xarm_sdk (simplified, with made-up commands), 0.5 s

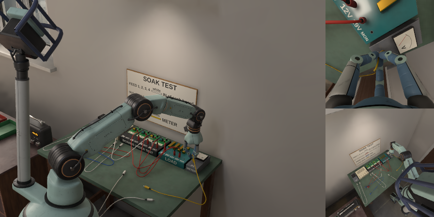R 602 -232 92, 1 -1 -100, 50 -87 1, 2, tips 0 -11 147, 7 3 146, -7 4 147. Base. Camera -752 -960 1131, 74 51 -45, 58 -81 3
arm.set_servo_cartesian([602.4, -232.3, 91.6, 179.5, -0.1, 29.9])
arm.set_gripper_position(10)
arm.move_thumb(0.0, -10.5, 147.2)
arm.move_index(6.8, 3.1, 146.1)
arm.move_middle(-7.2, 4.3, 146.7)
base.move(0.0, 0.0, 0.0)

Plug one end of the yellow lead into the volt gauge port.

arm.set_servo_cartesian([603.1, -235.2, 88.7, 179.5, -0.1, 29.9])
arm.set_gripper_position(0)
arm.move_thumb(0.0, 2.0, 142.2)
arm.move_index(5.7, 2.9, 145.7)
arm.move_middle(5.8, -4.2, 137.7)
base.move(0.0, 0.1, 0.0)
